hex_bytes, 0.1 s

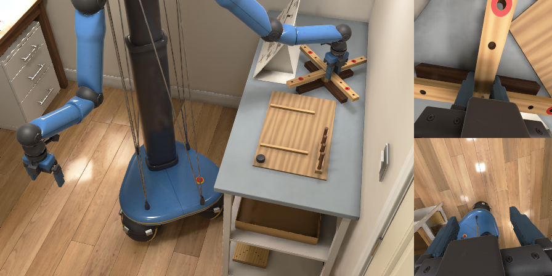R -572 1279 993, 0 100 0, -96 0 29, 94. L 550 1352 1632, 0 100 0, -91 -1 -42, 31. Base. Camera 2229, -1 73 68, 100 1 0

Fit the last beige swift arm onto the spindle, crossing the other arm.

800800800800800800000800800800800800800873800800800
